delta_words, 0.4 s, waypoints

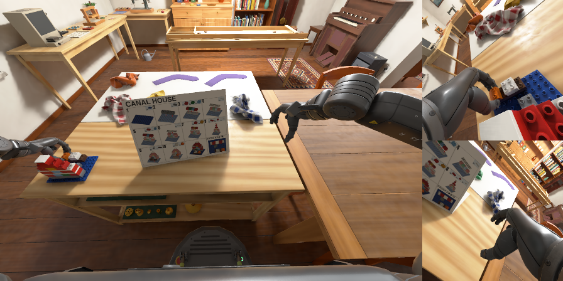R 248 362 351, 0 100 0, -20 0 98, 76, tips 15 2 125, 24 93 126, 6 92 125, -10 40 66, -22 39 60. L -678 544 360, 0 100 0, 8 0 -100, 25, tips 14 -26 124, 23 -66 126, 6 -66 125, -10 -43 56, -22 -42 51. Base. Head -1 48. Camera 586, 0 77 64, 100 0 0

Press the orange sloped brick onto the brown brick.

R right 0 tipaway 0 close 1i499500500m500500500r500500501l500500500 L right 2 down 12 near 1 tipaway 0 close 14t505463485i498520493m499516493r500501500l500500500 B500500500 E499500
